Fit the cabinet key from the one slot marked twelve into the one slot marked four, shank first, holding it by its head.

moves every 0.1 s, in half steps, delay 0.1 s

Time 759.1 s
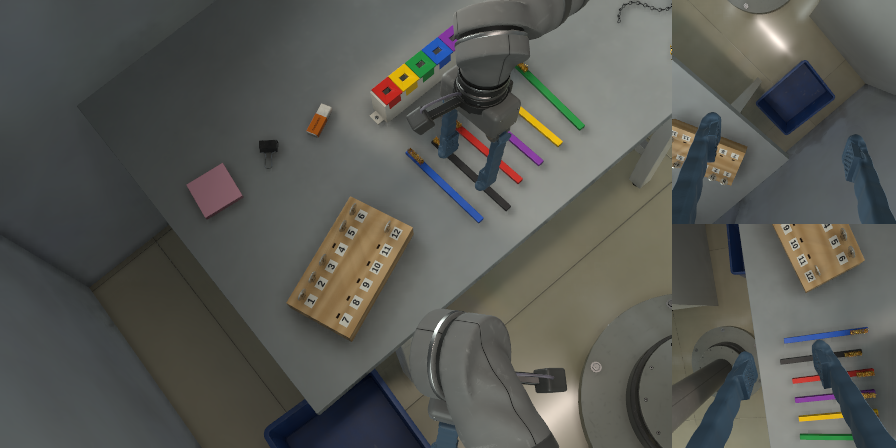C570 R512769361489597479450513585048e581733425 L508753280500600500473500404124e553705211

R435540484470628478491e489538469
R435540484470628476500e489532471
R435544484469626473490e491534467
R437544484467626471500e490538463
R439548485466624467500e492538465
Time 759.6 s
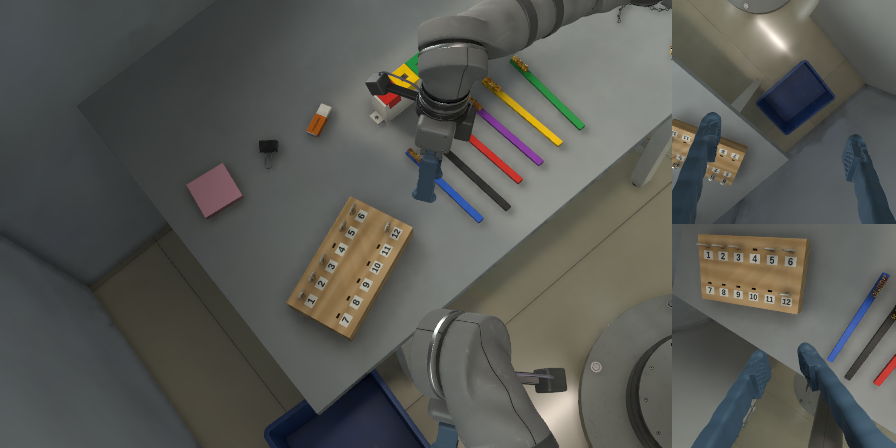C570 R499777359484594471533533589029e579739420 L508753280500600500473500404124e553705211

R443552485464624465500e495538466
R445556486464622463500e496540464
R451560488461622462500e501542465
R458562489461620460500e505544465
R466562489463612461500e509546468
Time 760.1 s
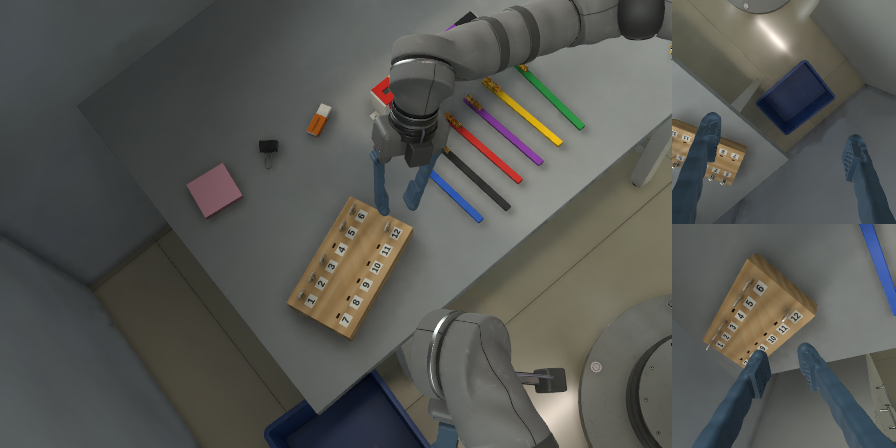C570 R488789356479590463594528517029e577747411 L508753280500600500473500404124e553705211

R474558492466600463500e512538476
R485548494471578470500e514532484
R491536497478558477500
R498524500488536486500
R498510500
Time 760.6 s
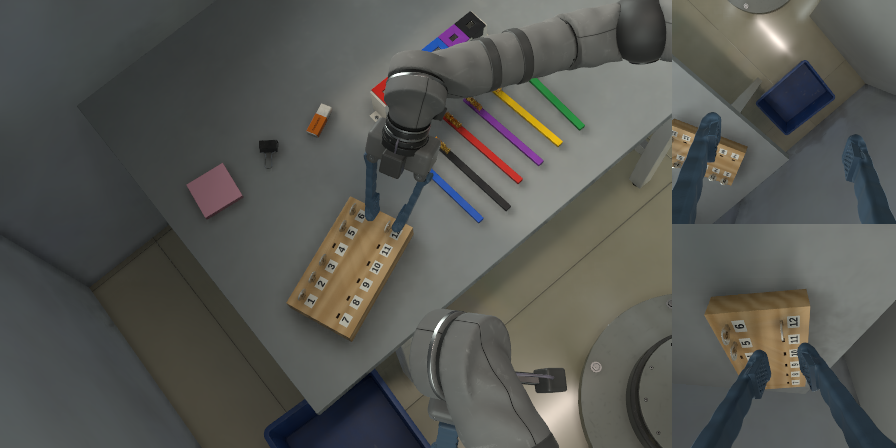C570 R483799354475587457589502454029e579755406 L508753280500600500473500404124e553705211

hold
hold
hold
R500518500
R502534500
R502544500
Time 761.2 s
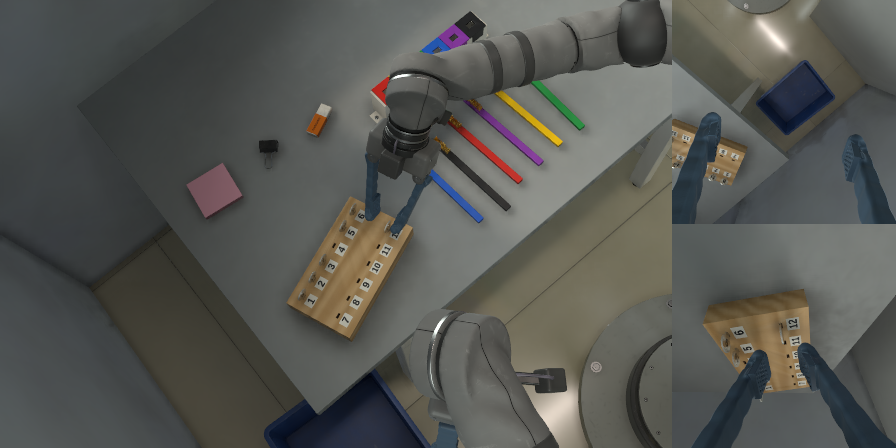C570 R483801355475587457586500449029e579756405 L508753280500600500473500404124e553705211

R500540500
R500530500
R500520500
hold
R500504500
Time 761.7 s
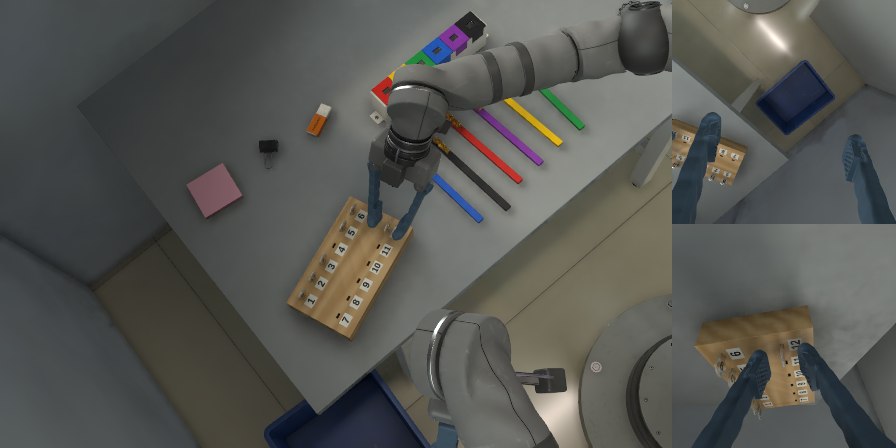C570 R483809354475587457586500449029e580759404 L508753280500600500473500404124e553705211

hold
R500500500500500500470
hold
hold
hold
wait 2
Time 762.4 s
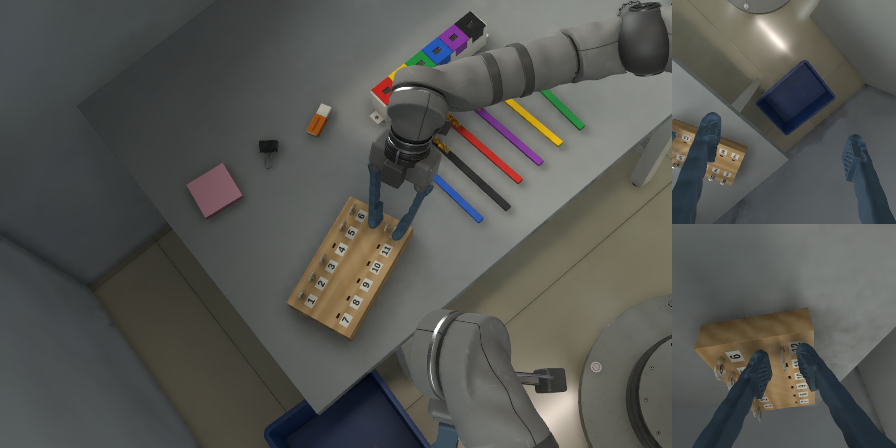C570 R483809354475587457586500449018e580759404 L508753280500600500473500404124e553705211

hold
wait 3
R500492500
R500480500
R500468500
R500460500
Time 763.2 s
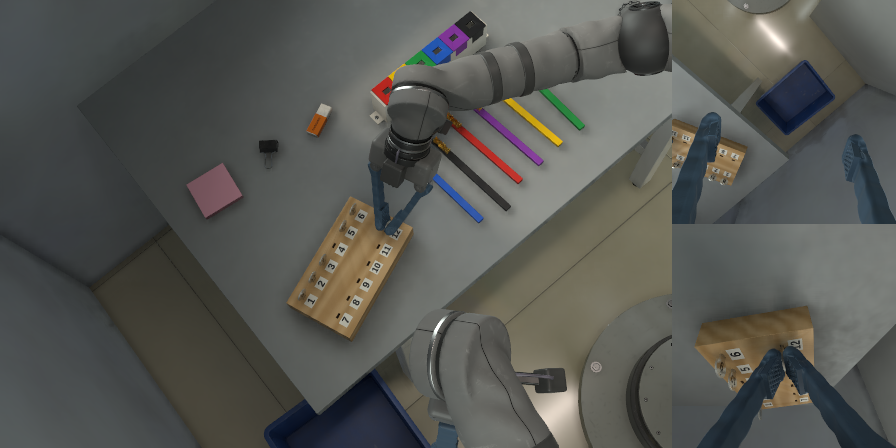C570 R483808354475587457586500449001e580759404 L508753280500600500473500404124e553705211

R500460500
R498462498
R483472497
R462480492
R435488486
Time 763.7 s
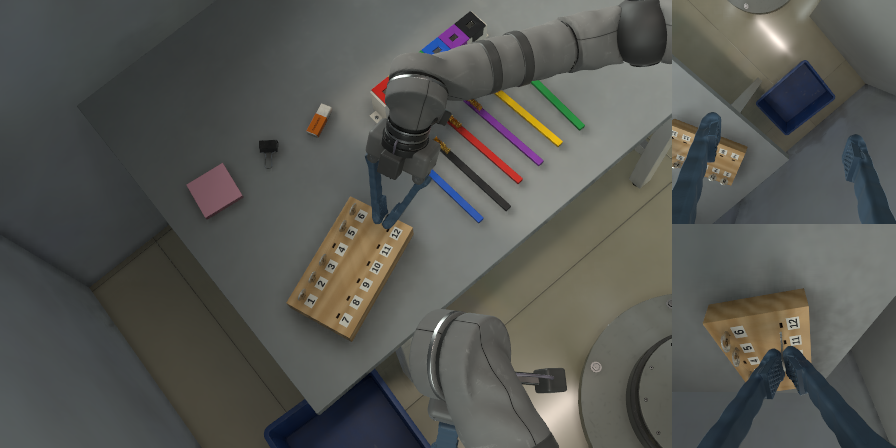C570 R483800354475587457586500449001e579755405 L508753280500600500473500404124e553705211

R416490481
R412498480
R418506483
R439514487
R460518492
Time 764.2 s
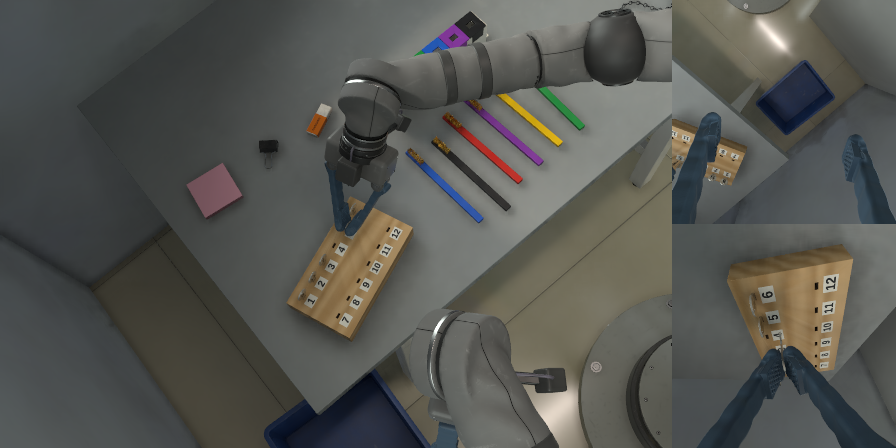C570 R467798351476587456587499450001e565745392 L508753280500600500473500404124e553704211

hold
R492508499
hold
hold
hold
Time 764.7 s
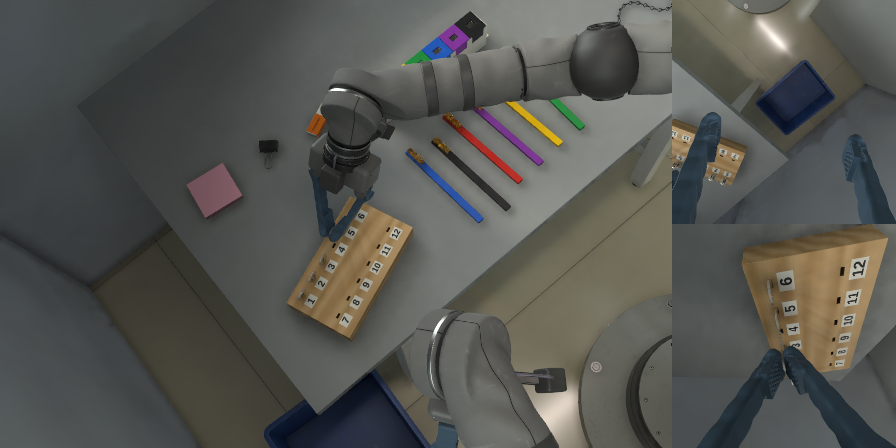C570 R462801350475587457586500449001e561741386 L508753280500600500473500404124e553705211

hold
R497502492
R494506489
R494508489
R497508494
R500510498
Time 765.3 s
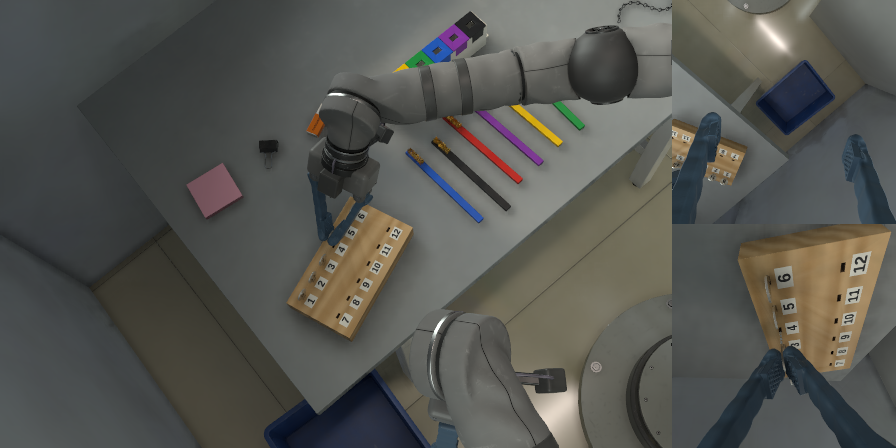C570 R461802349475587457586500449001e561741384 L508753280500600500473500404124e553705211

R500512500
R500512500
hold
hold
hold
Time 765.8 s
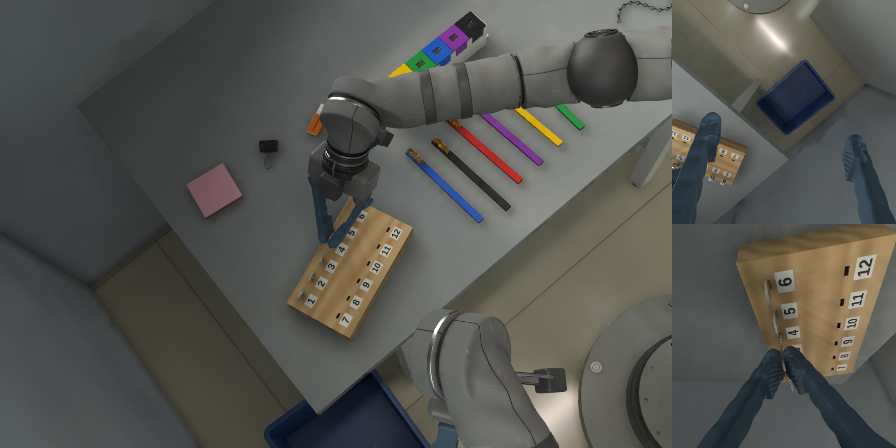C570 R461804348475587457586500449001e560741383 L508753280500600500473500404124e553705211

R500510500
R500520500
R500526500
R500526500
R500520500
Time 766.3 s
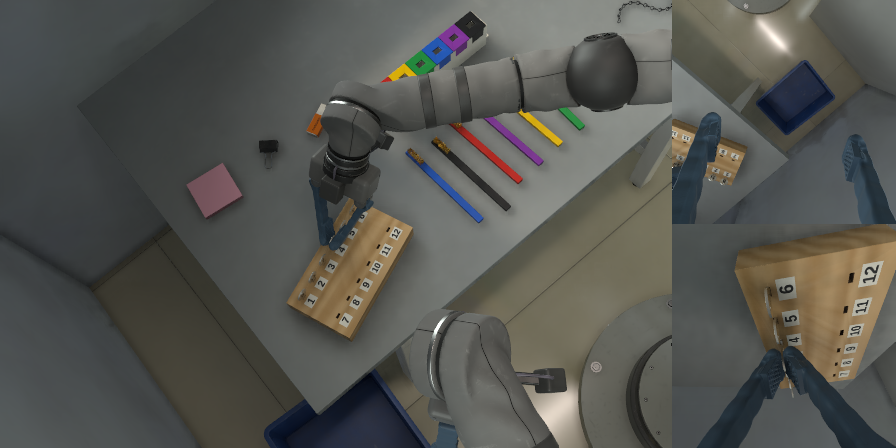C570 R461807348475587457586500450001e560741382 L508753280500600500473500404124e553705211

R500514500
hold
hold
hold
R500502500500500500524
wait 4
